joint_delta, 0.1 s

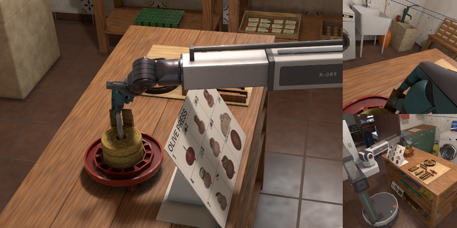R joints -15 90 209 -34 -65 87, 841 123 167, 27 16 -95, 53 -85 1, 0, tips 16 42 122, 16 62 122, 7 33 71, -8 29 64, -17 31 57. Torso joints 712. Base. Camera 286 1400 1137, 23 -78 -58, -97 -25 -5

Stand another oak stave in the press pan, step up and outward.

R500497502502499500500t501511495i501491498m500500500r500500499l501500501 B500500500
